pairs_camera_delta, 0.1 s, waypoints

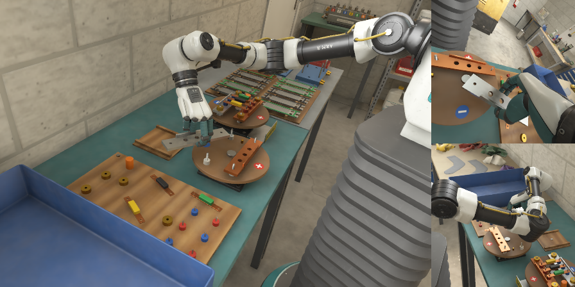R -49 -18 868, -12 82 56, 51 54 -67, 34, tips 15 22 124, 23 71 125, 6 71 125, -10 42 56, -22 42 51. Base. Camera 598, 12 -82 -56

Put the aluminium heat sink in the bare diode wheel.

position x=+40 y=-11 z=+25 rotation rx=+2.3 ry=-15.2 rz=-10.9 grip=-15 thumb thumb_x=+3 thumb_y=+30 thumb_z=-10 index index_x=-2 index_y=-15 index_z=-4 middle middle_x=-1 middle_y=-14 middle_z=-5 ring ring_x=+0 ring_y=+0 ring_z=+0 little little_x=+0 little_y=+0 little_z=+0 | base forward=+0 left=-1 turn_left=+0.1
